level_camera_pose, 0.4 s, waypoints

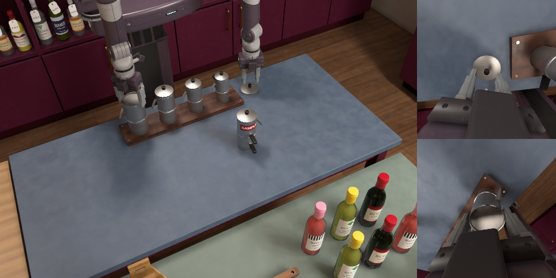R -328 988 1138, 0 100 0, -94 0 34, 75. L 117 1093 1366, 0 100 0, -100 0 -9, 44. Base. Camera 1972, -4 73 69, 100 5 0
R418747534500600500406500534075 L529773591500600500400500491044 B500500500

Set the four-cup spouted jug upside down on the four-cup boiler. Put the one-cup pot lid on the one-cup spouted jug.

R418747535500600499406500534094 L529777592500600500400500492044 B499499500
